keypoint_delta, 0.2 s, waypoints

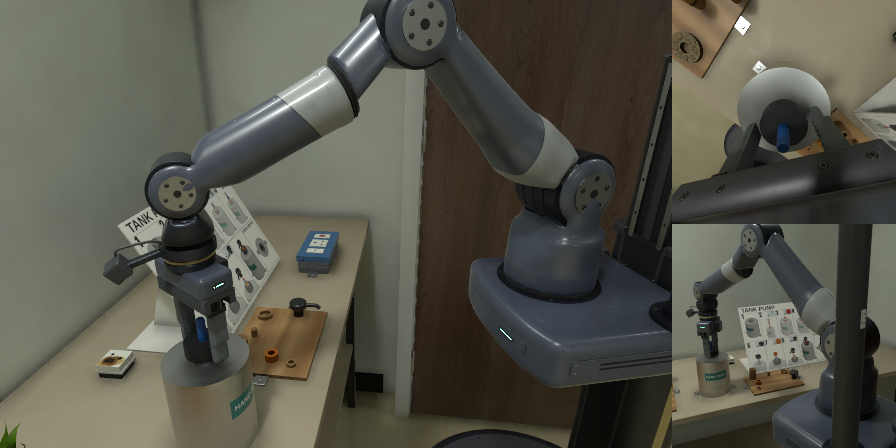R -190 366 501, 0 100 0, -76 0 65, 63. Base. Camera 532, -1 37 93, 100 2 0

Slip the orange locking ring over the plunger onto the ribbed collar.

R500455501516499526486499476 B500500500
